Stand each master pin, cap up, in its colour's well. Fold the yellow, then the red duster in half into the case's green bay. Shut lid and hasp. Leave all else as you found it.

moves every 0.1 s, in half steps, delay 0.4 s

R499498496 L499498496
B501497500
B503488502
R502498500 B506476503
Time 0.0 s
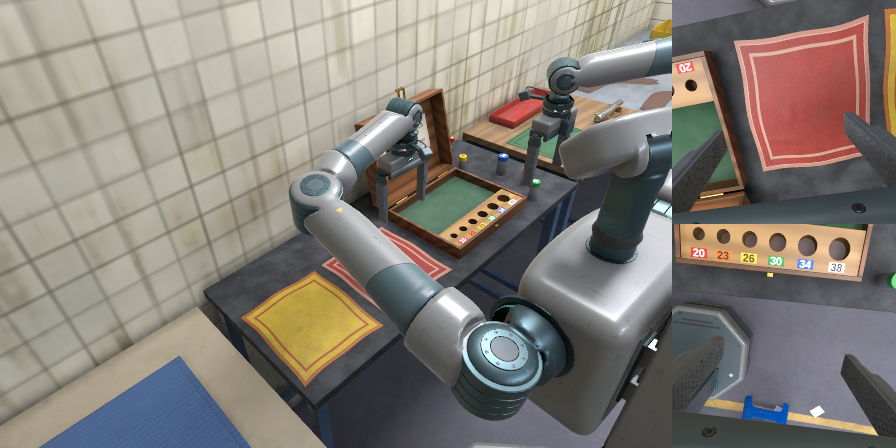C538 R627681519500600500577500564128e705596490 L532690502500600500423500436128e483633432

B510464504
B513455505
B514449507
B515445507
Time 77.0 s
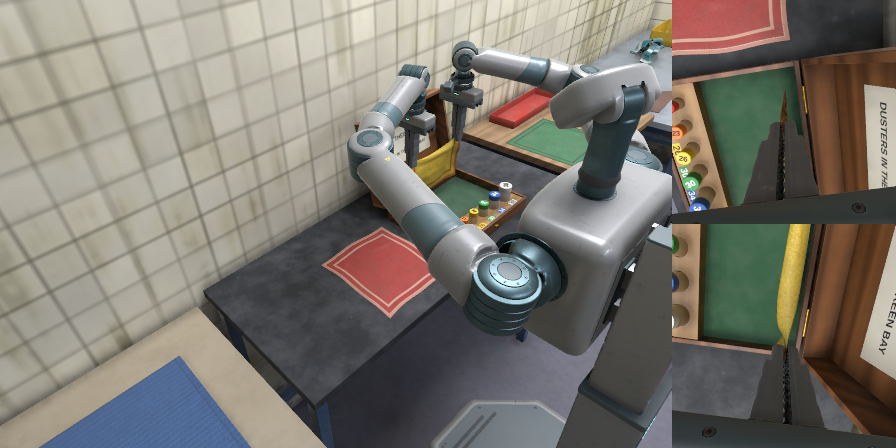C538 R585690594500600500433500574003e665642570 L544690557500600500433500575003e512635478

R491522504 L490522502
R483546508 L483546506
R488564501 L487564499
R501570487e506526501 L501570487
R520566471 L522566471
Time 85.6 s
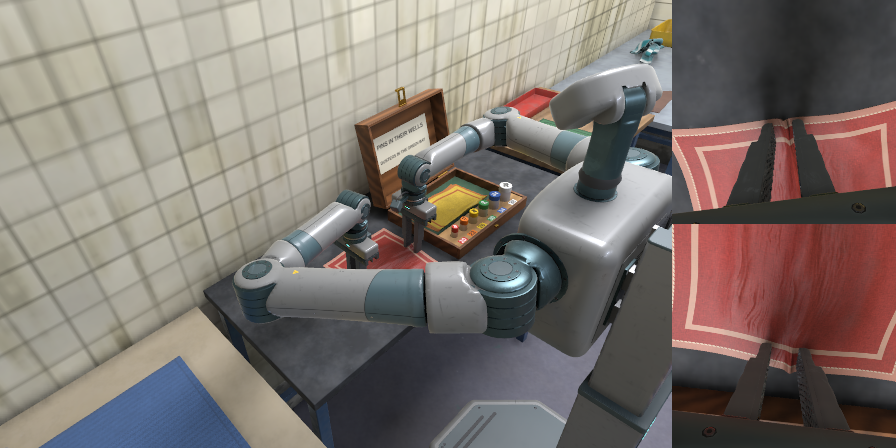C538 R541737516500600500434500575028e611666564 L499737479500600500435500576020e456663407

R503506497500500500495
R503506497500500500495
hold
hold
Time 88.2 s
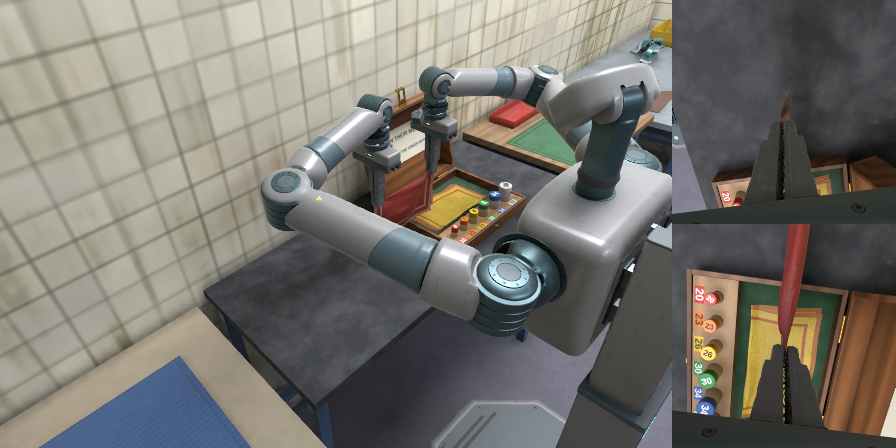C538 R559690548500600500434500575003e637641571 L517690511500600499434501575003e469634439

R568498618 L568498618
R568496616502498500500 L567498614502498502500
R562498607e540502496 L561498605
R552498591e530496496 L552498589
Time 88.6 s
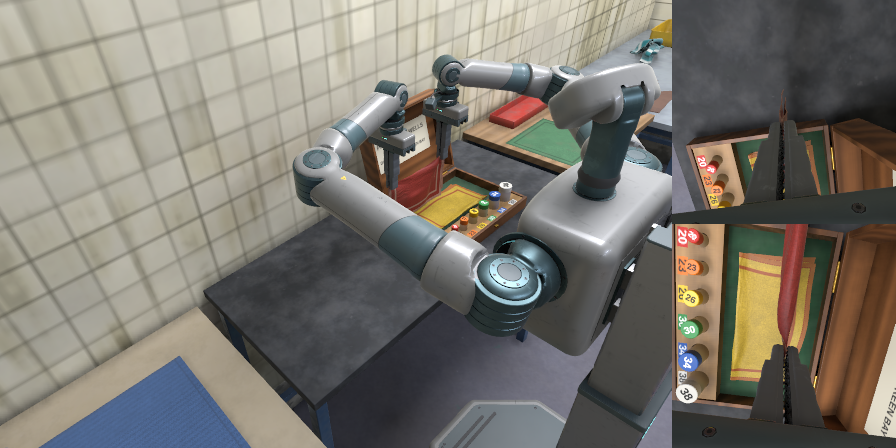C538 R570690568500600499434500575003e651642571 L529690531501600499434501575003e483633457

R535498560e514500499 L533498558
Re506498499
hold
hold
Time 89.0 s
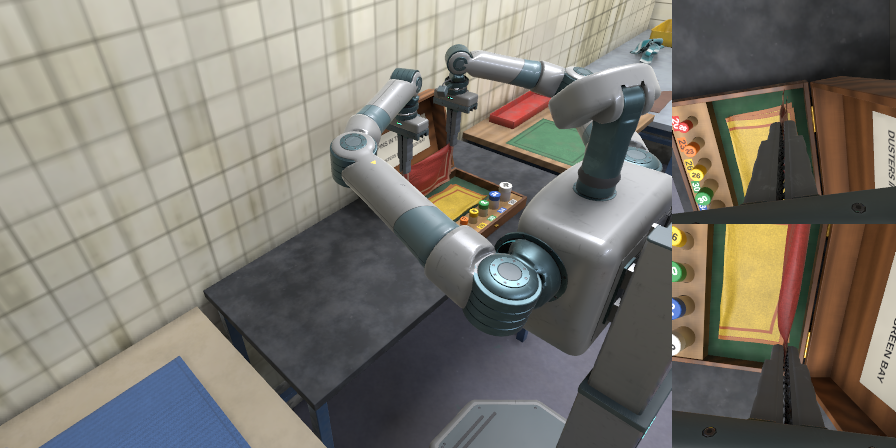C538 R581690588500600499433500574003e661644571 L540690551500600498433502574003e502634473

L500498498
R502496498
hold
hold
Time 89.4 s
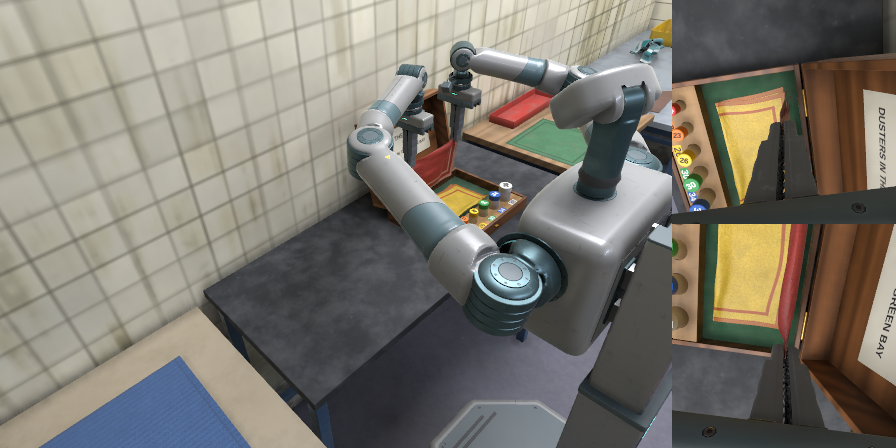C538 R584690593500600500433500574003e663643570 L543690556500600499433501574003e511634478

hold
hold
hold
hold
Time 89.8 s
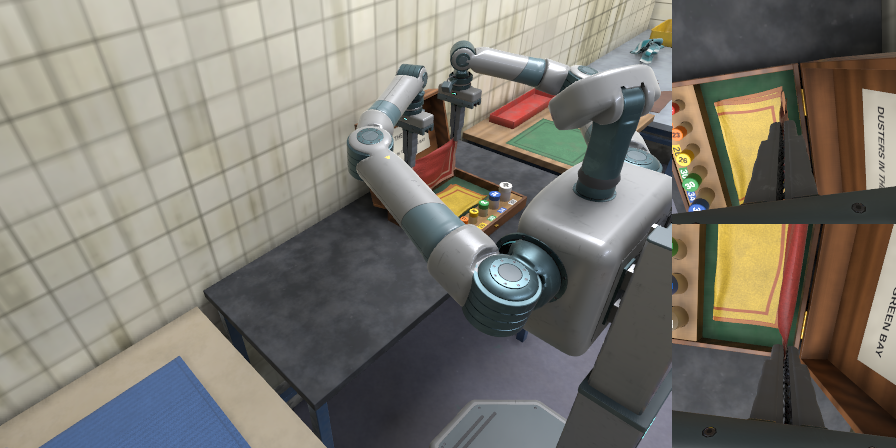C538 R584690594500600500433500574003e664643570 L543690556500600499433500574003e511634478

hold
hold
hold
hold
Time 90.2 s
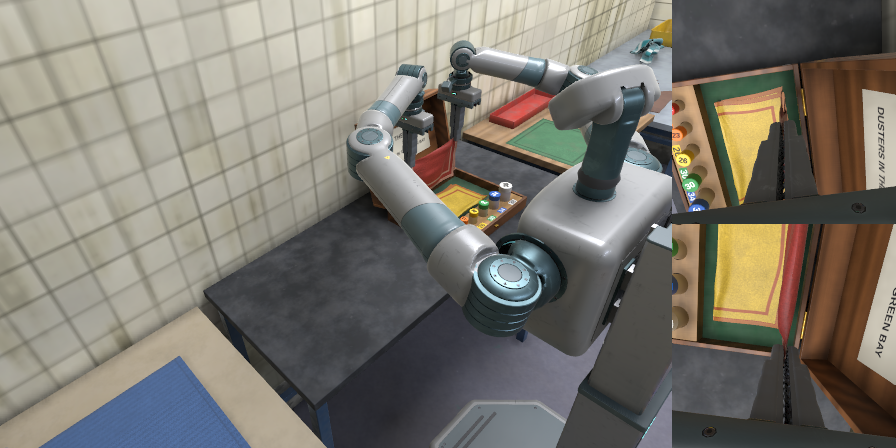C538 R584690594500600500433500574003e664643570 L543690556500600500433500574003e511634478

hold
hold
hold
hold
hold
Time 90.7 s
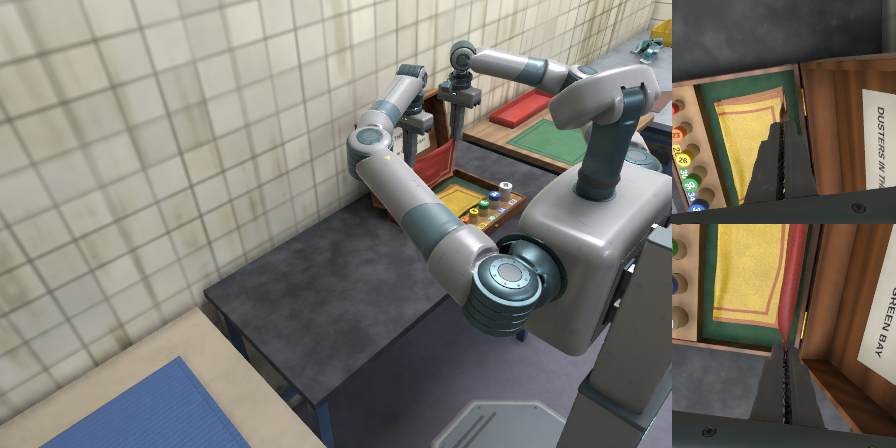C538 R584690594500600500433500574003e664643570 L543690556500600500433500574003e511634478

R495522505 L495522503
R492548510 L491546508e506526507
R500566500 L500566500e499536506
R512568487 L514568487e489536498
R528564469 L528564467
R538558457 L535558456
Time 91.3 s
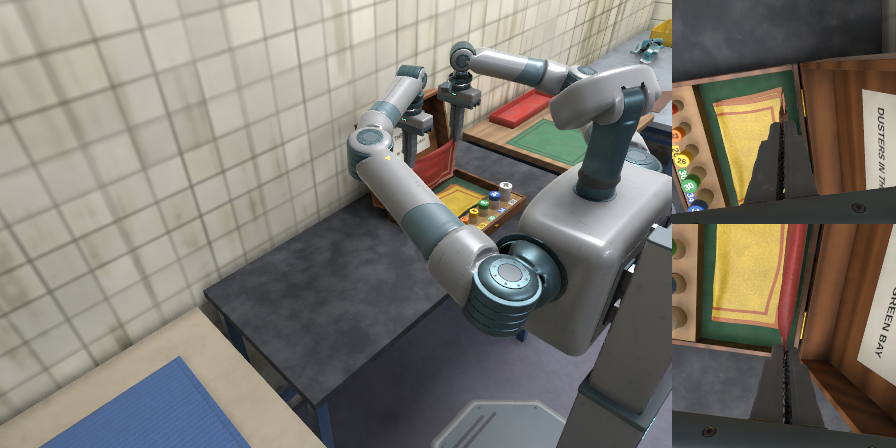C538 R584692594500600500433500574003e663643570 L542692557500600500433500574003e511634478

R541554450 L541554450502500500500
R542554448 L542556448
R542556450500500502500 L542556450502500502500
R542556450502500502500 L542556450
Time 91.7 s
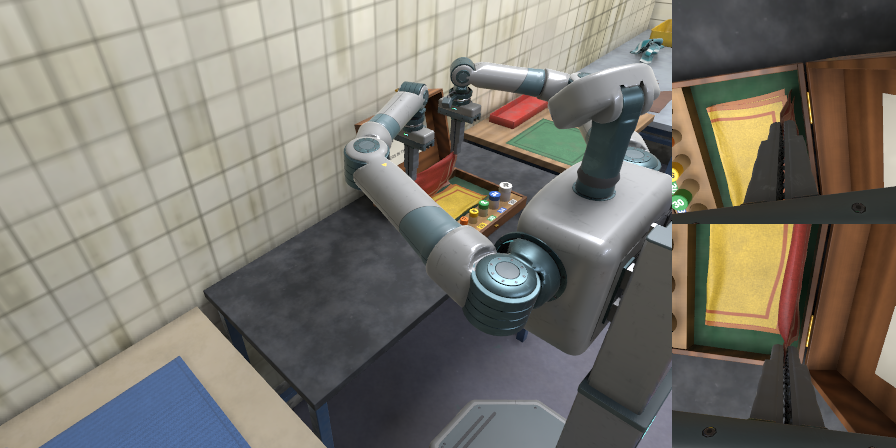C538 R585702593500600500433500574003e666648570 L544702556500600499433500574003e509640478

R541556450503500503500 L542554450503500503500
R541554452505500505500 L542556450505500503500
R541554452505500505500 L541558450505500505500e494526499
R539556453505500505500 L539556453507500505500
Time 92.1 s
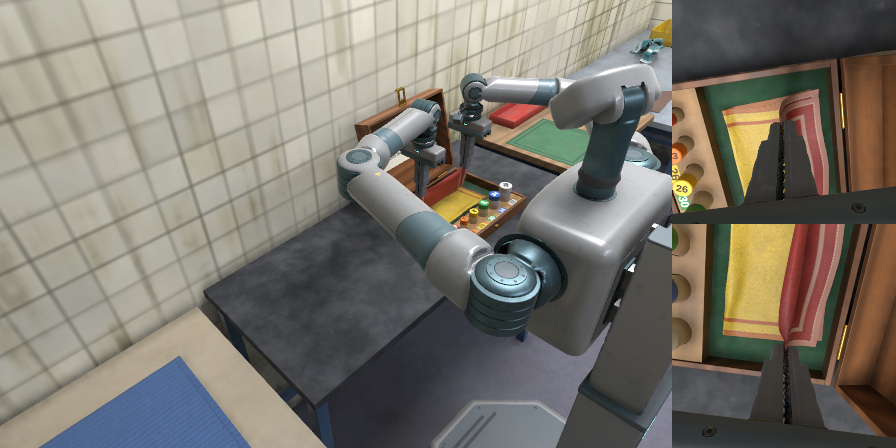C538 R593713584499600501433499574003e675652568 L551713547499600501433499574003e505645476

R537554453505500505500 L537554455505500505500
R534548458505500505500 L534548460505500505500
R524532470 L524532470
hold
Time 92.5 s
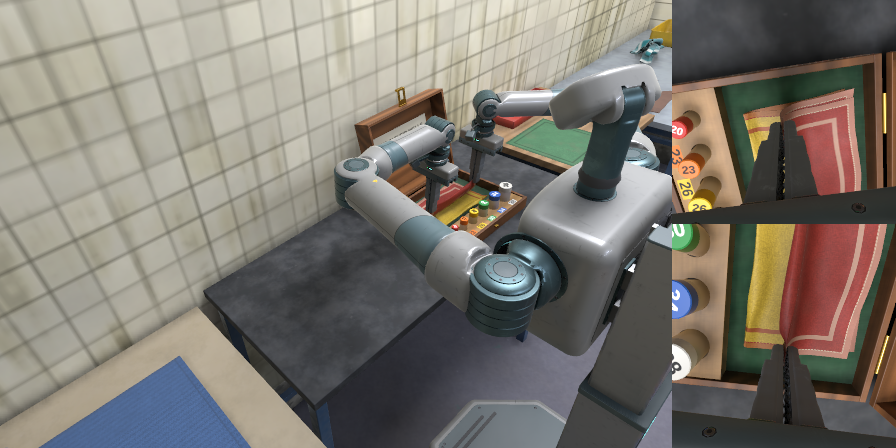C538 R600722577497600504433495574003e685656565 L558722540497600504433495574003e503650475

hold
hold
hold
hold
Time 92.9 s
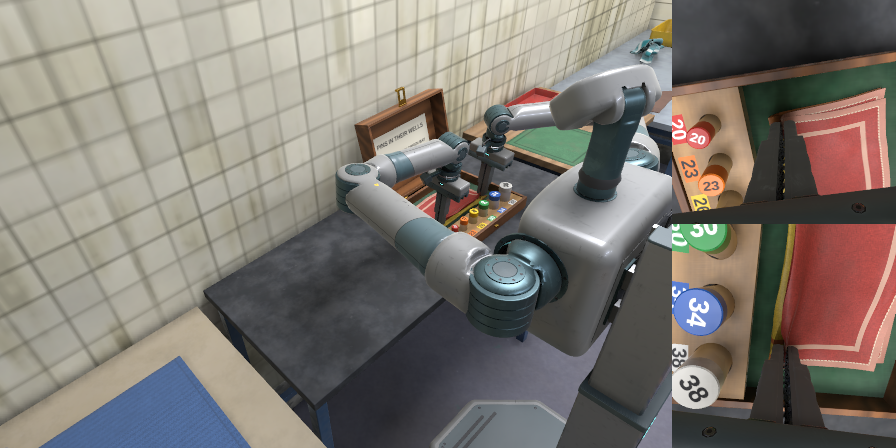C538 R605730571494600507433491574003e693658562 L564730534494600506433491574003e503654475

hold
hold
R499496496 L497498497
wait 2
L499498496
R500498498
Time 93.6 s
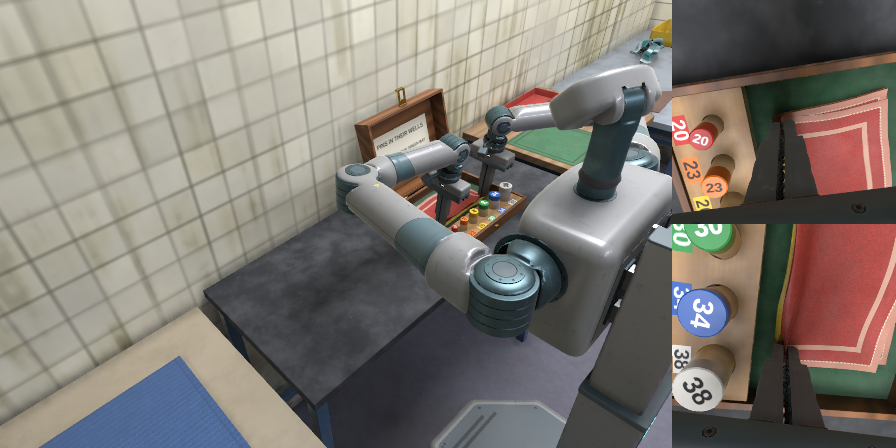C538 R605730571494600506433491574003e694659561 L564730534494600506433491574003e503654475

hold
hold
R500498498500500500523 L499498496500500500523
hold
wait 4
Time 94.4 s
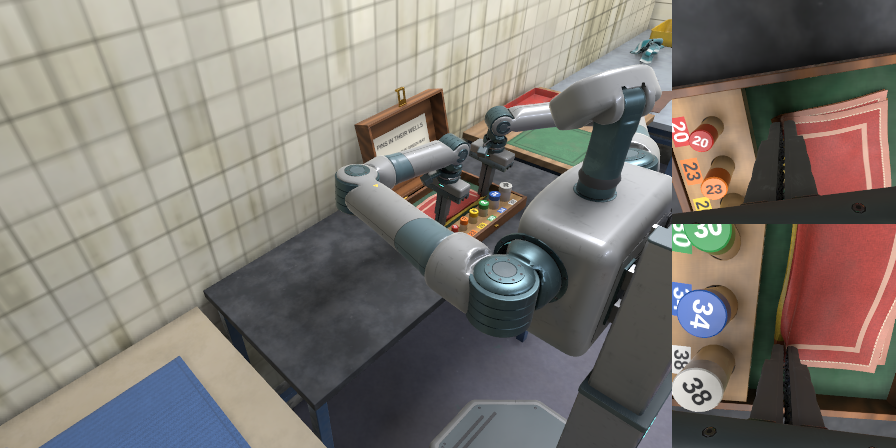C538 R605730571494600506433492574003e693659561 L563730533494600506433491574003e503654475

hold
hold
R500480498 L500482498500500498500
R498450498497500497500 L498452500497500497500
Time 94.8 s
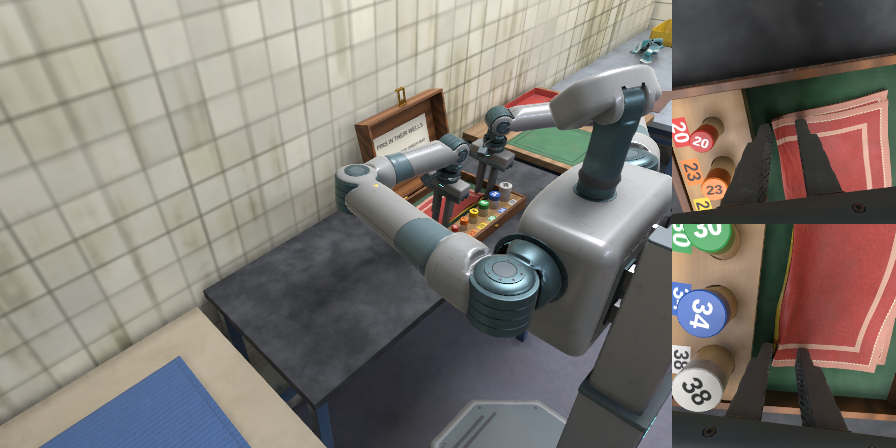C538 R605730571494600506433492574026e693659561 L563730533494600506433491574026e503654475

R494416501495500495500e482472510 L495416503495500495500
R493390504492500493500e472462514 L495388505492500493500
R493380504492500493500 L493380506492500493500
R495388503492500493500 L495388503492500493500
R496412501494500493500 L496414501495500495500
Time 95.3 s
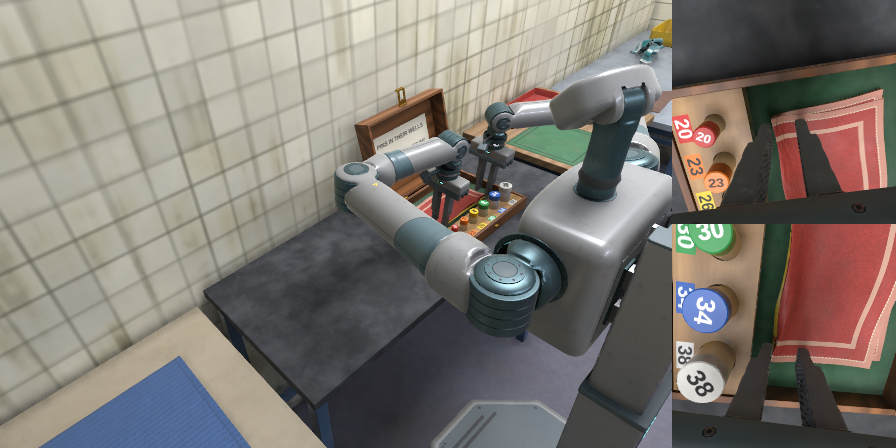C538 R605726571495600505433493574026e693658562 L563726533495600505433493574026e502653474

R498446500 L498448500
hold
hold
hold
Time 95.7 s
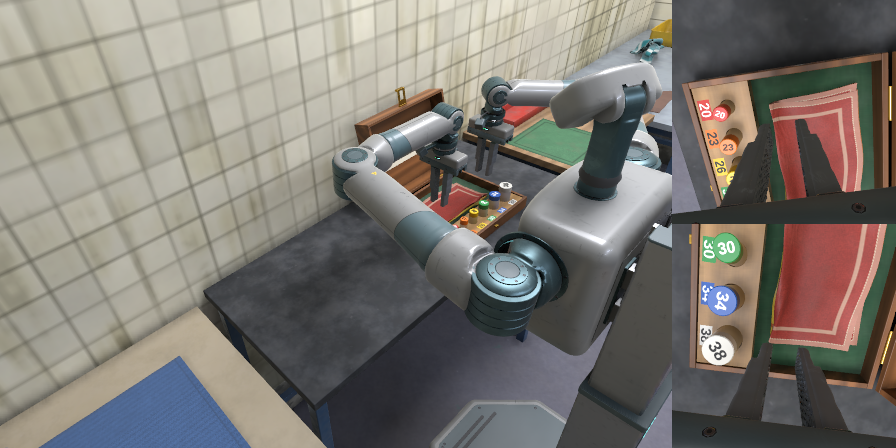C538 R604710572498600502433497574026e689652564 L562710535498600501433498574026e502644474

hold
B496500500
L499498496 B484501500
B468502500
B456503500
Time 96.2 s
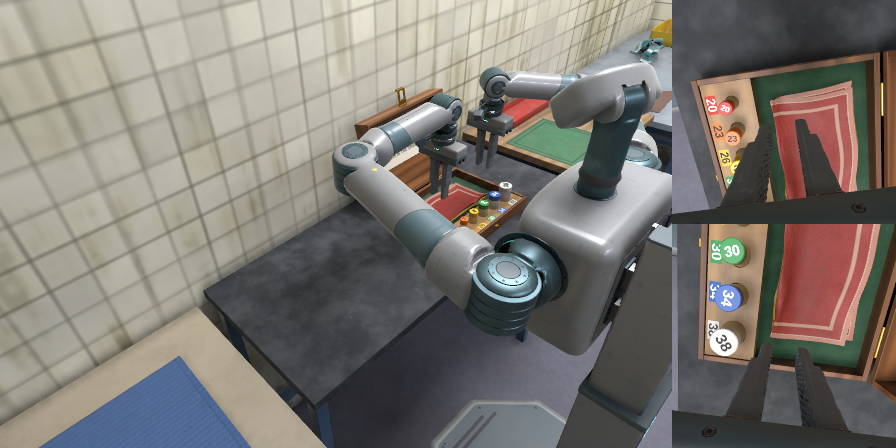C538 R603704572500600500433500574026e687650565 L562704535500600500433500574026e503640474

B450503500
B451503500
B460502500
B474501500
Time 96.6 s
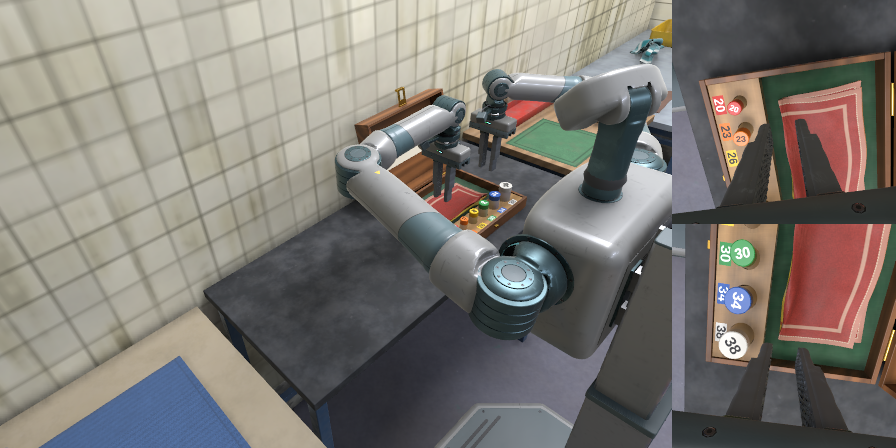C538 R605704570501600500433501574026e691650559 L564704533500600499433500574026e507640469

hold
hold
hold
hold
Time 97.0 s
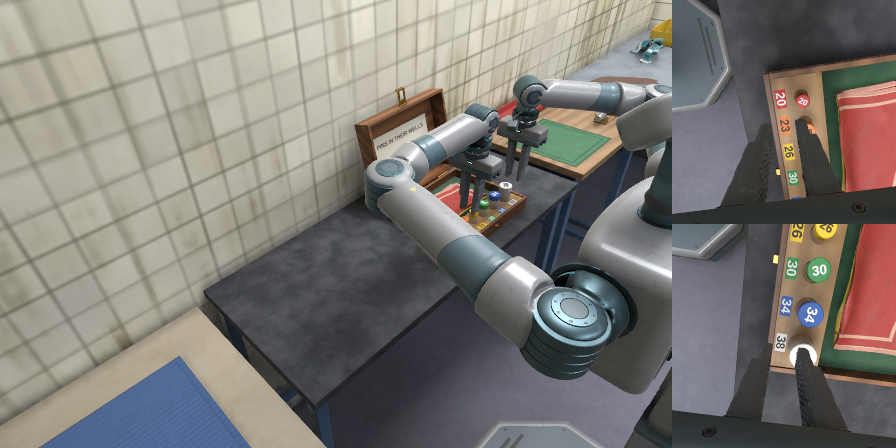C538 R622703550500600501433499574026e704650543 L580703512499600501433499574026e520640453

hold
hold
hold
hold
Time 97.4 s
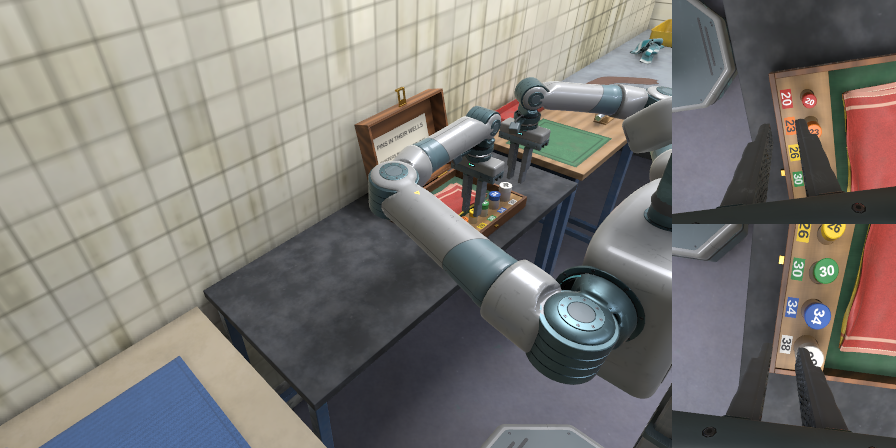C538 R622704550500600500433500574026e705650542 L580704512500600500433500574026e522641451

hold
hold
hold
R498494498500502500530 L498496492500500500534
